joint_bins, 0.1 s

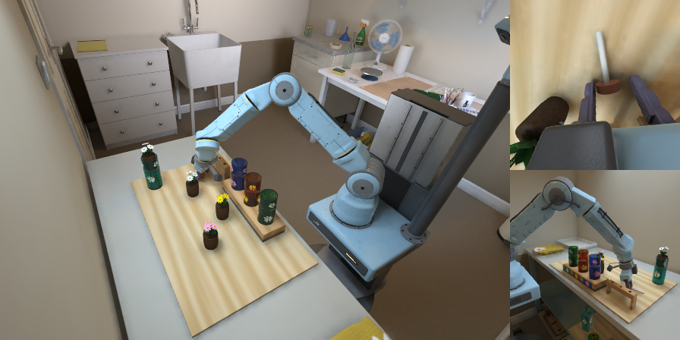R joints 57 48 23 92 -52 40 41, 503 -423 32, 13 -24 -96, -87 -49 0, 46. Torso joints 442. Base. Camera 790 405 762, -44 -65 -62, -85 52 6

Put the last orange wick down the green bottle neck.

128 128 128 128 128 128 128 162 128 128 128 128
